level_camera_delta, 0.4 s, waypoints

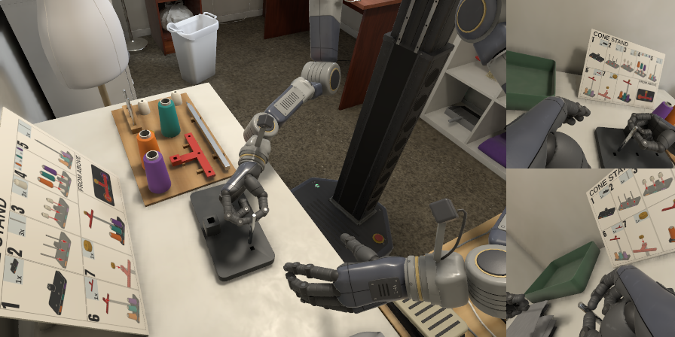R 17 547 372, 41 30 -86, -90 -2 -43, 0, tips 18 36 106, 19 54 108, 7 45 65, -10 42 58, -22 41 53. L 125 492 279, -43 57 70, 85 0 52, 96, tips 15 12 123, 21 -106 124, 4 -106 125, -13 -107 122, -28 -104 102. Base. Camera 663, 2 72 69, 100 -3 0

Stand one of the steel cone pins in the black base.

R502502498496500495501t500504498i500496498m500499501r500501500l501500501 L500500500 B500500500
